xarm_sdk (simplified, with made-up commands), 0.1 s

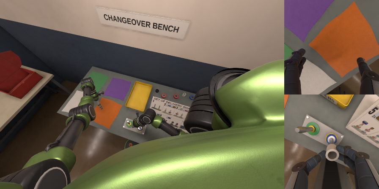R 231 -57 171, 1 -2 -100, -10 -99 2, 22, tips 0 -20 145, 12 19 146, -12 19 146. L 599 221 124, 0 0 -100, -100 0 0, 126, tips 0 75 145, 12 -74 147, -12 -74 147. Base. Head -22 62. Camera 93 -24 981, 43 -17 -88, -37 -93 0
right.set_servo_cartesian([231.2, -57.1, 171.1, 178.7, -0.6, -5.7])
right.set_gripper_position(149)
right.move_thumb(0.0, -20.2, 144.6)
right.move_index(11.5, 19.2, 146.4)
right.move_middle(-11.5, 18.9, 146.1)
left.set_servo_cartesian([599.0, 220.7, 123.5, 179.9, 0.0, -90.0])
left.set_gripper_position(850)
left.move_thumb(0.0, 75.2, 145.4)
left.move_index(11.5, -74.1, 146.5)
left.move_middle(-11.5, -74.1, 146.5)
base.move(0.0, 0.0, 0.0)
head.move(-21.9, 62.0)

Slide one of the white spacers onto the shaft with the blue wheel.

right.set_servo_cartesian([232.3, -57.3, 164.7, 178.7, -0.6, -5.7])
right.set_gripper_position(50)
right.move_thumb(0.0, -9.6, 140.8)
right.move_index(11.5, 8.7, 143.2)
right.move_middle(-11.5, 9.7, 143.4)
left.set_servo_cartesian([599.1, 220.9, 123.5, 179.8, 0.0, -90.0])
base.move(-0.1, 0.1, 0.0)
